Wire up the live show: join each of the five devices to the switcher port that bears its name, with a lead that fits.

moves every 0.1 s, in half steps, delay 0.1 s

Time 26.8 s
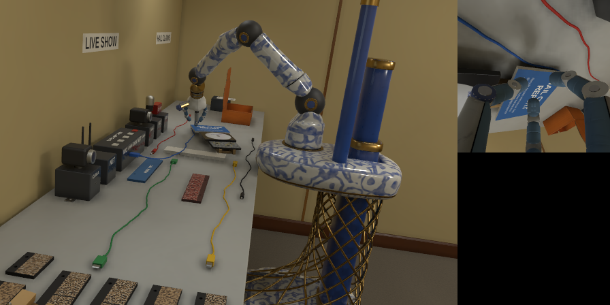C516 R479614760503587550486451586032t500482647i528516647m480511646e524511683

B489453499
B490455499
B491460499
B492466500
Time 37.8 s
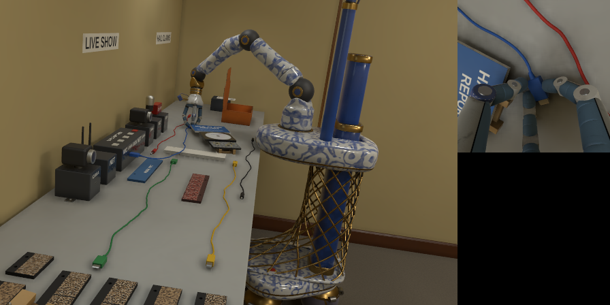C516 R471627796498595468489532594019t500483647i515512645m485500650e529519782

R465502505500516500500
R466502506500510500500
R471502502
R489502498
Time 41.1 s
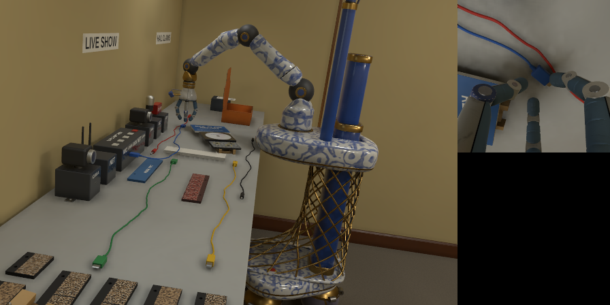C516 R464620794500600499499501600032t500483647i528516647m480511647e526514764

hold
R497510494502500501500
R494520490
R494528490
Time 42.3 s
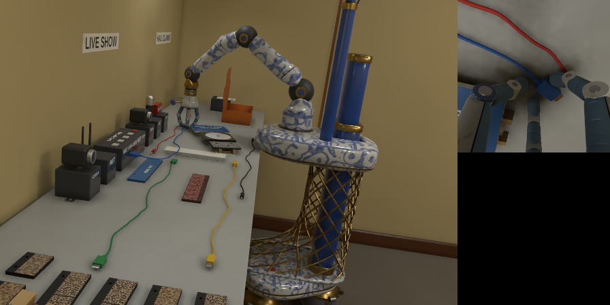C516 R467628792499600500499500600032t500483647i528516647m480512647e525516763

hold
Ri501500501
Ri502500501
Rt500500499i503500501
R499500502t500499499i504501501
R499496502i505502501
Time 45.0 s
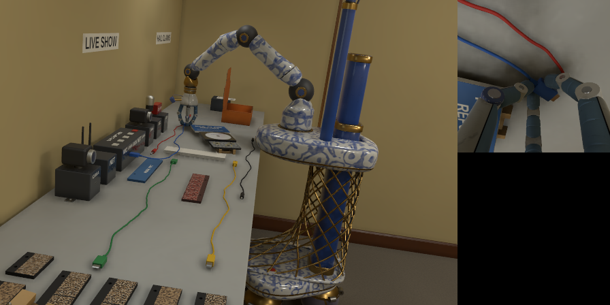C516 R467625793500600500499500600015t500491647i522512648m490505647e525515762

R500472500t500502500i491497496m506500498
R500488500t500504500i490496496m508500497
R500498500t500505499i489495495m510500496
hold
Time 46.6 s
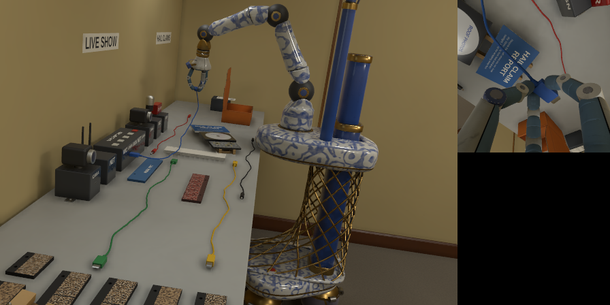C516 R477577775496599513459486590014t500492647i521513646m489506647e553490750

R535408441509468501500
R536408442509468501500
R535410441508470502500
R533412436507470504500
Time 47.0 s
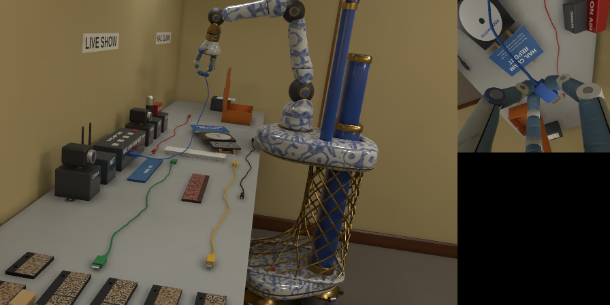C516 R485557763490598519440479577014t500492647i521513646m489506647e569484747

R530418429507470504500
R519442416507470504500
R502472406507470504500
R481516410507468504500
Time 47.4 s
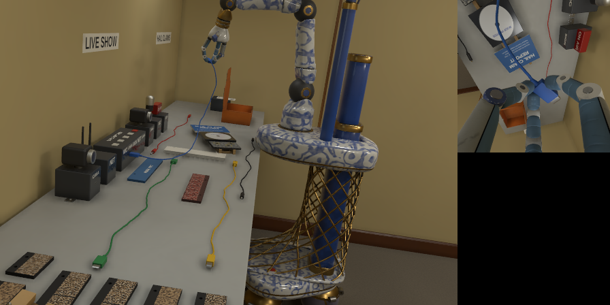C516 R490542747482596521425472560014t500492647i521513646m489506647e581482747

R468556421506468506500
R459580436505470508500
R455588446505470508500
R455592450504468509500
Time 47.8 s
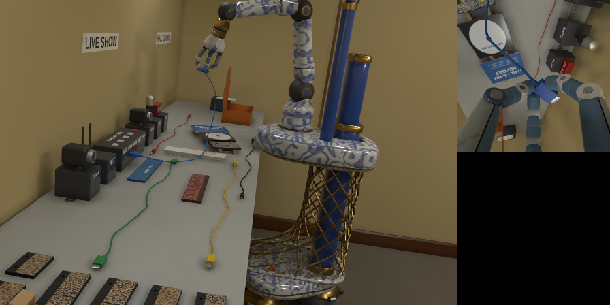C516 R482554731473594521415466541014t500492647i521513646m489506647e577483743

R454594452504468509500
R456592453503470511500
R453592454503470511500
R455594455501468510500
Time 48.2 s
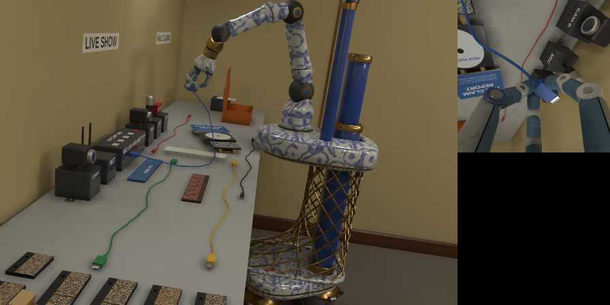C516 R472574720463591517411460520014t500492647i521513646m489506647e567485739

R455594455501468510500
R455592455501470510500
R456588456501472510500
R463574464499478509500
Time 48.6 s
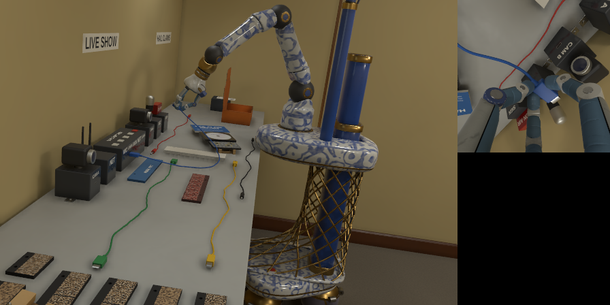C516 R462593710454588510411454498014t500492647i521513646m490506647e554491732

R473552475499484506500
R486526489
hold
hold
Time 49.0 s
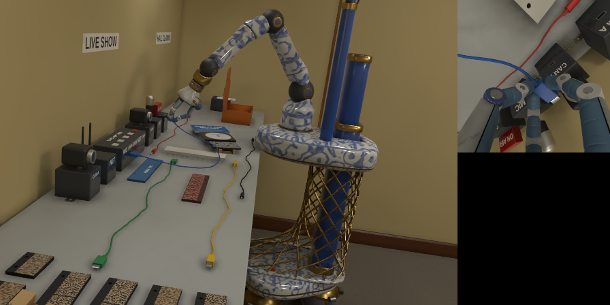C516 R457602705451587505413451490014t500492647i521513646m489506647e547497727

hold
hold
hold
R494512499500500488500
R487524495498500476500
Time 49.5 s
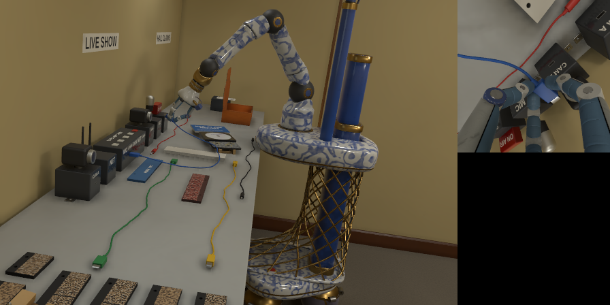C516 R457603705451587505413452490014t500492647i521513646m489506647e547497727

R482532492499502467500
R481532489499502462500
R481534489497500461500
R477534491497500461500
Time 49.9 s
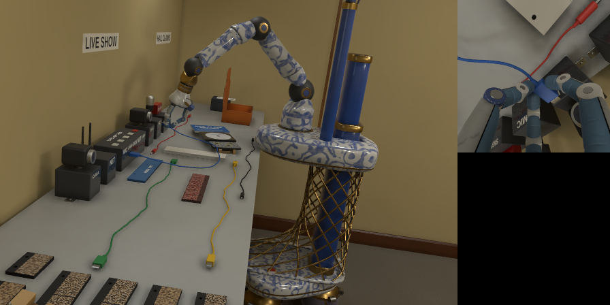C516 R454610703474597505404475492014t500492647i521513646m490506647e534505731

R477532491496502463500
R480532491499502467500
R483530493499500478500
R489524496499500490500
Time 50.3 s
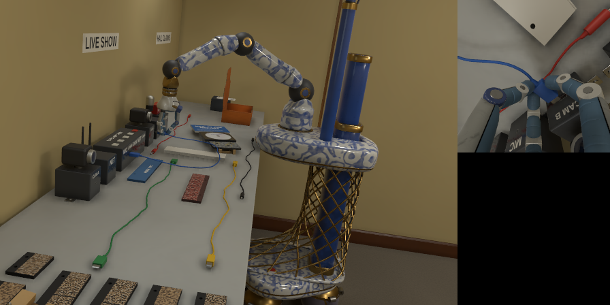C516 R450617702500600503400500493014t500492647i521513646m490506647e520523732

R494512499
R498504499
hold
hold
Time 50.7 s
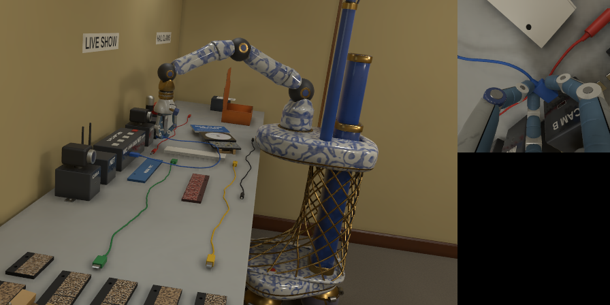C516 R449620701503600503400503493014t500492647i521513646m490506647e517529731

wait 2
R496500502
R491500504
R489500503
R493500500
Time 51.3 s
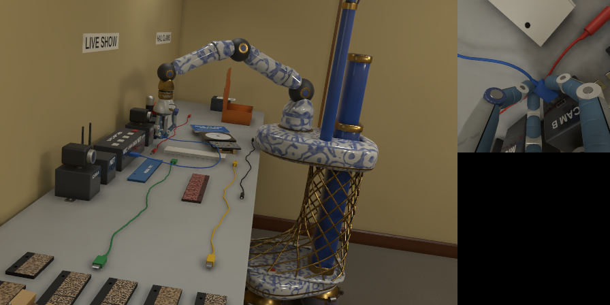C516 R448619701502600503400502493014t500492647i521513646m489506647e517529731

R493498500
R490498501
R489500503
R490500501
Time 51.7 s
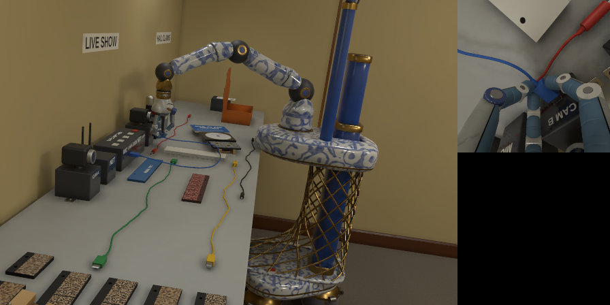C516 R446619702502600503400503493014t500492648i521513646m489506647e516532731

R493498500t500500498i498498500m503499499
R493498500i496498500m505499498
Rt500502496i495498500m507499498
Rt500505496i492499500m509501498
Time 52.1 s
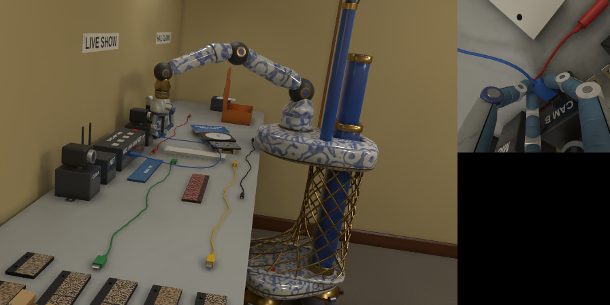C516 R445619702503600503400503493015t500490647i522511647m489504647e515533730

R497500501501500503500t500508496i490499498m510503497
R495500501501500510500t500510497i488500497m511504496
R490498501500500519500
R487498502502500524500t500502500i498501498m501501499
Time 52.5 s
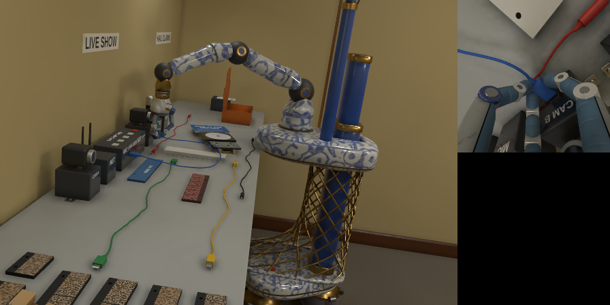C516 R445619702500600503400500493014t500490646i522511648m490504647e516531731

R483498501502500524500t500504500i496502497m503503499
R481500500502500524500t500508498i494502495m504504498
R484498500501500522500t500516494i493502494m507505497
R481496500501500514500t500525488i493502496m507505497
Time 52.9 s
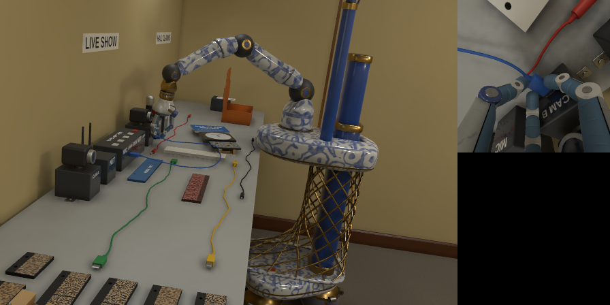C516 R443619702484599505401485492018t500483651i520512646m490504647e520524730

R478498501t500532482i495501500m507506499
R478498501t500537475i495498502m508505499
R478500501t500510495i501495503m501501501
Rt500512494i503491504m501499501
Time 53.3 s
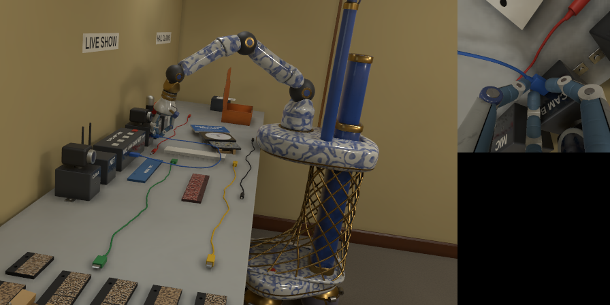C516 R443618702480598506402480493016t500487649i518516645m491506647e521522729

Rt500517491i505488503m502499501
Rt500526487i504490502m502504501
R493506500t500533482i500496498m502507500
R502506501t500537477i497504497m502509499
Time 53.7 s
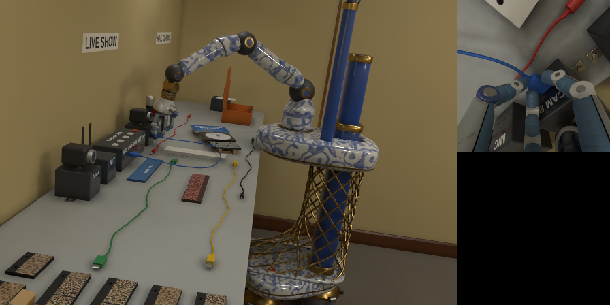C516 R442618702479598505402480493017t500484649i524504650m491502647e521522729

R504504500
R505502499t500502499i496507498m501496499
R501498498t500498501i493507497m501489499
Rt500494502i490507496m503483497
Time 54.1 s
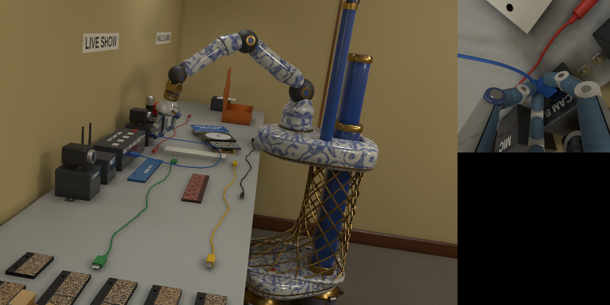C516 R445619702478597506403479493015t500495645i523510648m490511647e523519729

Rt500495502i489505496m506485496
Rt500497501i491500497m508491496
Rt500488500i503506498m494501499
Rt500488499i511509498m488508500
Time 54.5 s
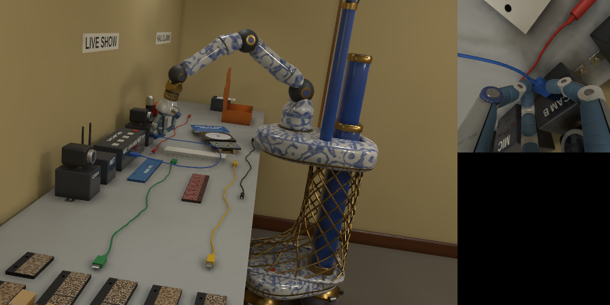C516 R445619702478597505403478492015t500488648i517517645m491494646e523519729

Rt500494499i514509498m487510501
Rt500501499i510501501m492511501
Rt500504500i503495503m497509501
Rt500503500i499493503m500506501
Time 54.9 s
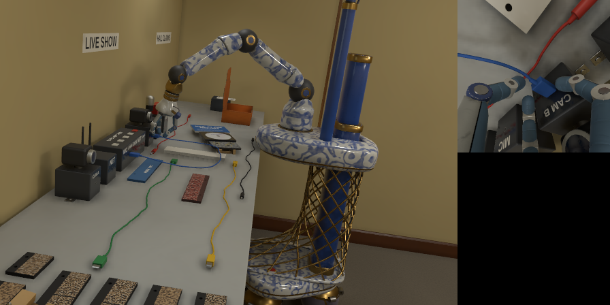C516 R445619702478597505403479492037t500479647i529524643m480504646e523519729

Ri498494502m501504501
hold
hold
hold
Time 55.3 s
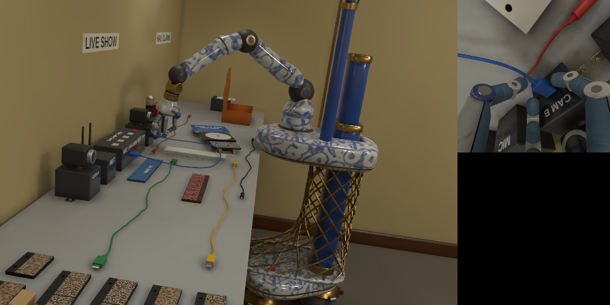C516 R445619702478597505403479492033t500482647i528517646m480511647e523519729

R507480504500498500500
R516460512499494502500
R523456532499482506500
R523464551497470510500
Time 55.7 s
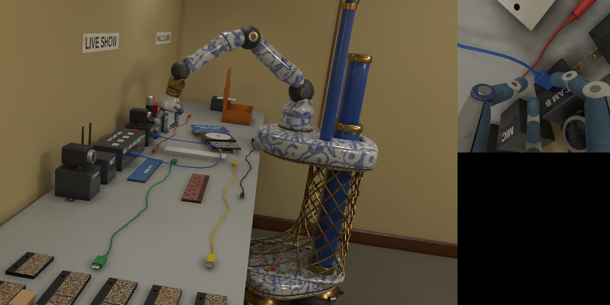C516 R447614703477597504403477489033t500482647i528517646m480511647e525516731

R521474563493466512500
R519482567493464512500
R517488570493464512500
R514492571491464511500
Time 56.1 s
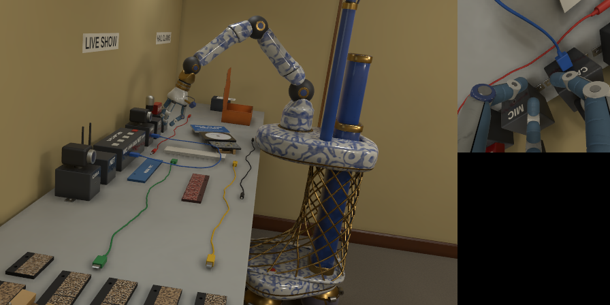C516 R451608717468594494412468466033t500482647i528517646m480511647e533505744

R513496573490464508500
R512498570490462508500
R510500569489462510500
R509500571488464509500e520532628
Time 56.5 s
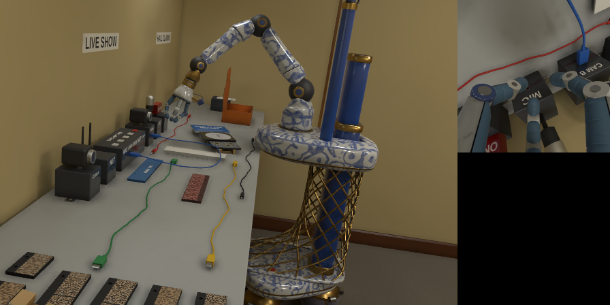C516 R454608731464591478427459446033t500482647i528517646m480511647e537502764

R508502572488464509500
R508500572487462506500
R509500571487462506500
R508500570487464506500
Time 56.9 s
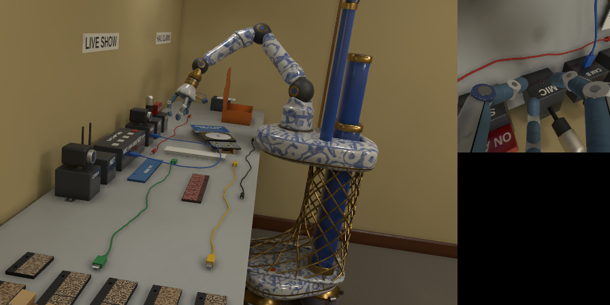C516 R456607746467586462446450433033t500482647i528517646m480511647e542511790

R507500560488472505500
R504500544491480504500
R503500523495488501500
hold
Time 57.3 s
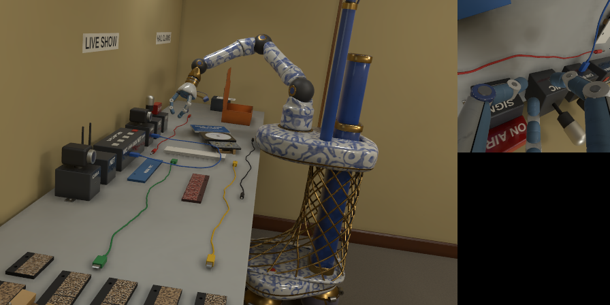C516 R457607757472582450461443428033t500482647i528517646m480511647e547523806

hold
hold
hold
R500500500 B500504500
B499510500
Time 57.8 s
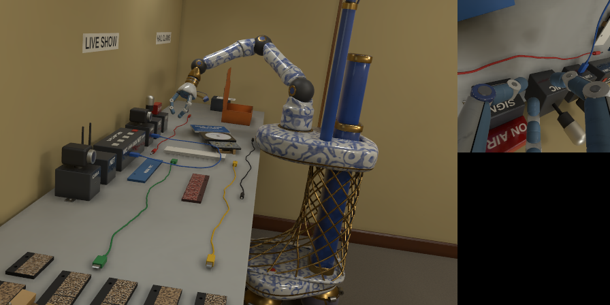C516 R458607757473582449461442428033t500482647i528517646m480511647e547524806

B497518500
B496525500
B495532500
B495538500
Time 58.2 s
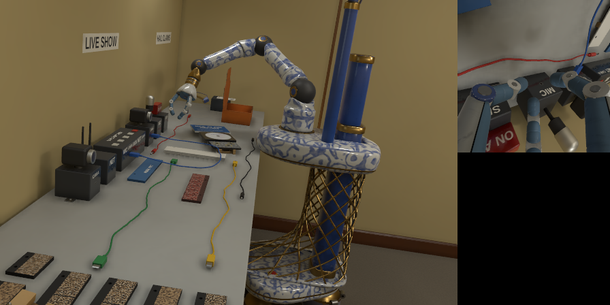C516 R458607749473582449461442428033t500482647i528517646m480511647e547524800

B494543500
B493547500
B493551500
B493553499
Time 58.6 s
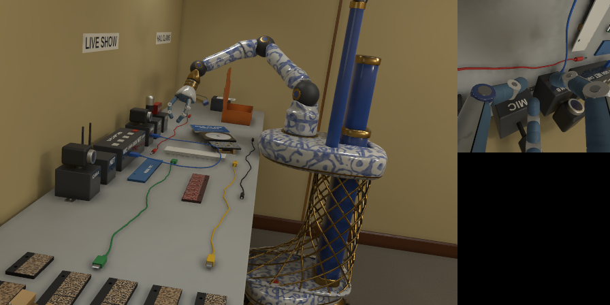C516 R459607730473582449461443428033t500482647i528517646m480511647e548524782

B493554499
B492554500
B492553500
B493550500
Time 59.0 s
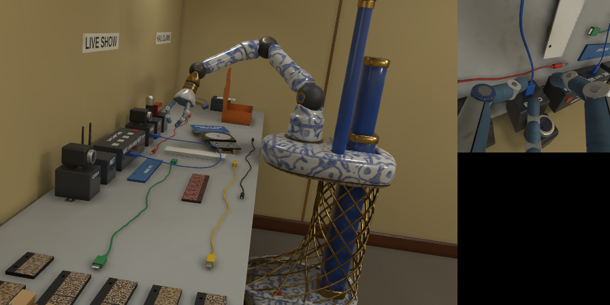C516 R459607707473582449461443428033t500482647i528517646m480511647e548524759

B493547500
B494543500
B495538500
B496532500
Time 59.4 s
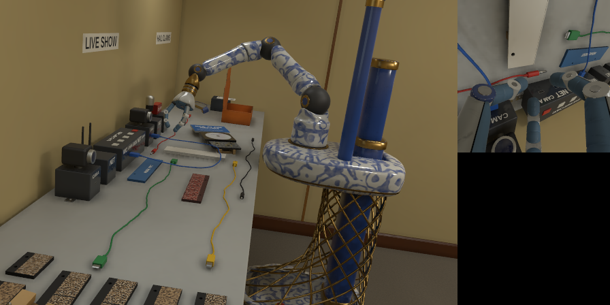C516 R460607685473582449461443428033t500482647i528517646m480511647e549524734

B496526500
B497518500
B498511500
hold
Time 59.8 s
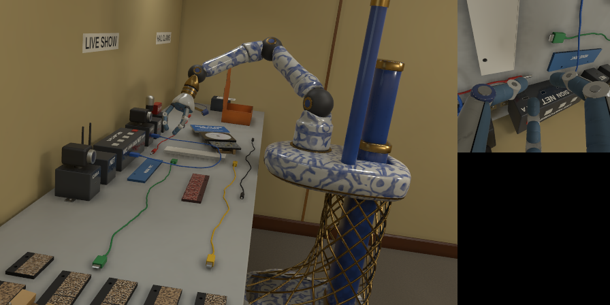C516 R460607677473582449461443428033t500482647i528517646m480511647e550524727

hold
hold
hold
hold
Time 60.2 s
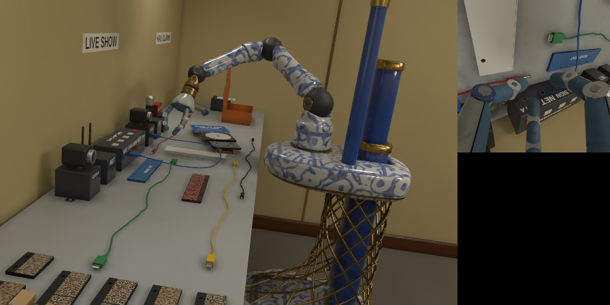C516 R460607676473582449461443428033t500482647i528517646m480511647e550524726

R486506501
R470512503
R450522505
R440526507
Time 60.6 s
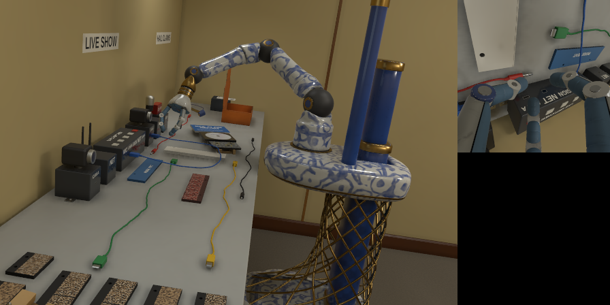C516 R456609677473582449461443428033t500482647i528517646m480511647e547526725

R444524504
R460516504
R480508502
hold
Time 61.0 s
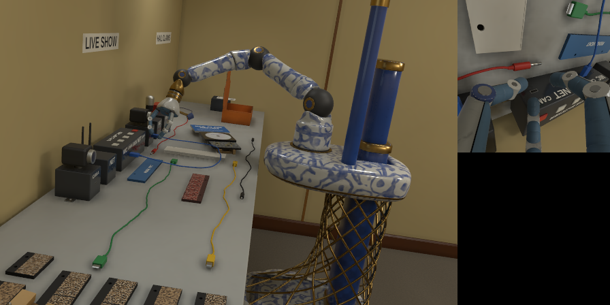C516 R446613678474582449461443428033t500482647i528517646m480511647e538535722

R500500500
hold
Rt500511499i492495500
Rt500531484
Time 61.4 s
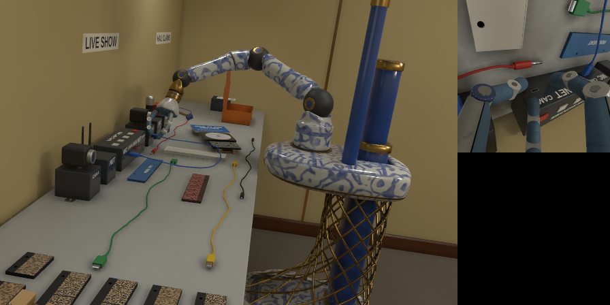C516 R446614678473582449461443428030t500485647i526516647m480511647e538535722

Rt500538469
Rt500533463
Rt500517474
Rt500507487
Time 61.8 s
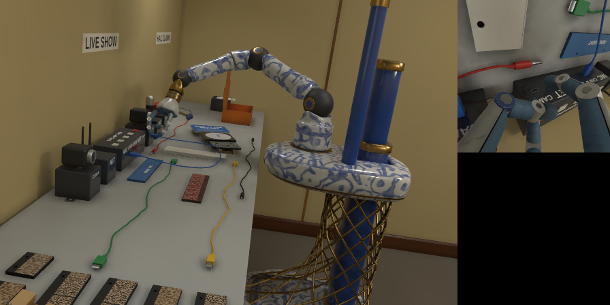C516 R446614678473582449461443428032t500526613i520512646m480511647e538535722

Rt500500493
hold
hold
Rt500500498
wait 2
R499518502
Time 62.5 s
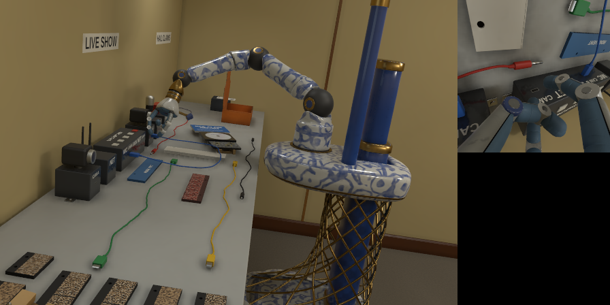C516 R446614678473582449461443428033t500528601i520512646m480511647e538535722

R499538502t500500501
R499550502502502501500
R499550502t500500501
R500546500
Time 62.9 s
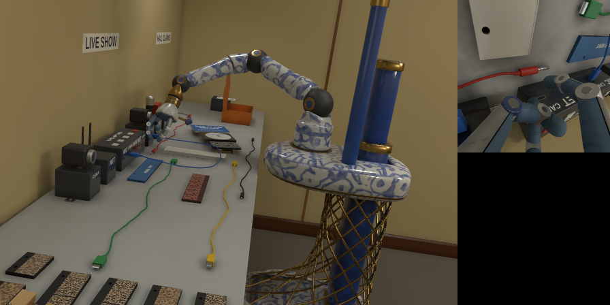C516 R445622679473582450461443428033t500528602i520512646m480511647e536540723

R499540502
R502530501
R500520500
R500510500
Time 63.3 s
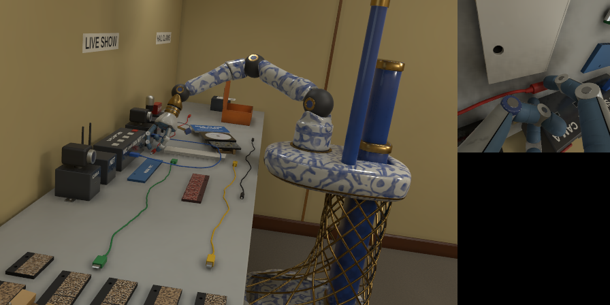C516 R445629679472582450461443428033t500528602i520512646m480511647e535543723

hold
Rm499500500
hold
Ri500499501m498499500
R499498497
R499494497i500498501m498498500
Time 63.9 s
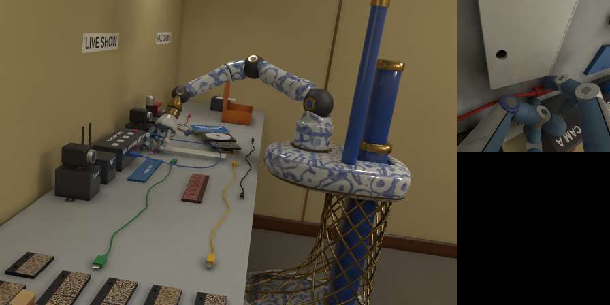C516 R445630679472582450461443428034t500528602i520512646m480512647e535544723

R499494497m500499500
Rm501500500
R500498500i500501499m501501500
Rm501501500
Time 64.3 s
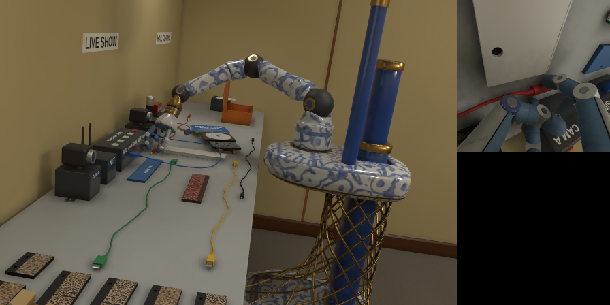C516 R445629678472582450461443428033t500528602i520510647m480511647e534543723

hold
Ri491495500m510495500
hold
hold
Ri495497499m505497499
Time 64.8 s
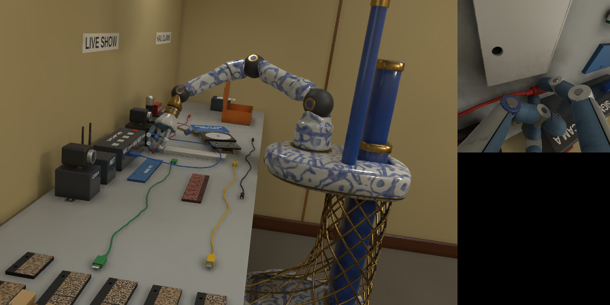C516 R445629678472582450461443428024t500528602i514508647m486508647e534543723

Ri492496498m508496498
Ri489496496m510495496
Ri486495495m513494495
Ri484495493m514493493
Ri483495491m516494492
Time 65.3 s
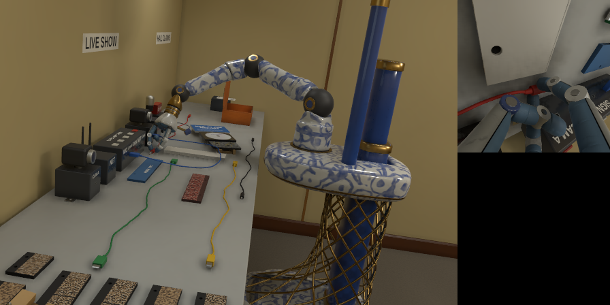C516 R445629678472582450461443428022t500528602i513506648m487506648e535543723

Ri482496489m517495490
hold
hold
Ri498500499m502503500
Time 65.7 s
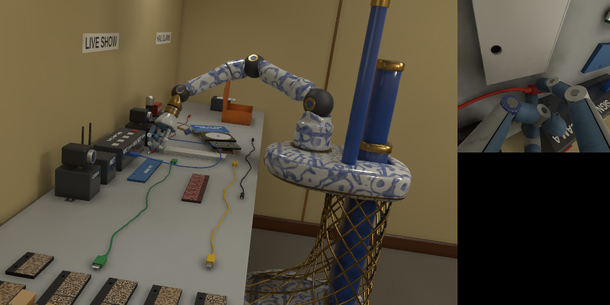C516 R445629678472582450461443428020t500528602i512506647m488503646e535543723

Ri497501499m503506500
R500500500i494500499m504508501
R501490498i491499498m506508500
R500476500i489497496m508505499
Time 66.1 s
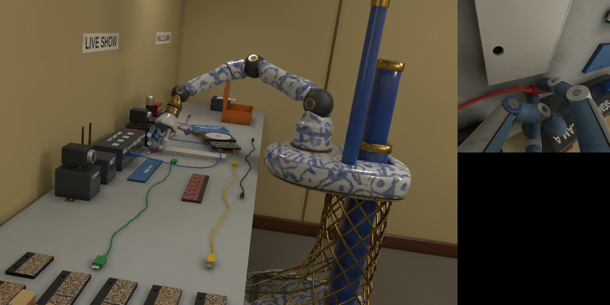C516 R445629678472582450461443428023t500528602i513507648m488509648e535543723

R500460500i489497495m508499497
R500458500i498498498m502494498
R500476500i504500501m498494499
Ri505502502m497495500
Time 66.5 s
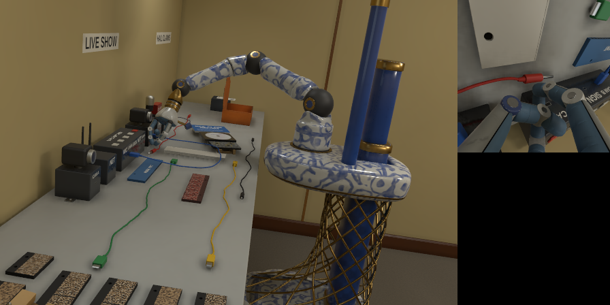C516 R445622678472582450461443428015t500528602i504504644m493511647e536539722

Ri504502502
hold
Ri511506501m489505500
hold
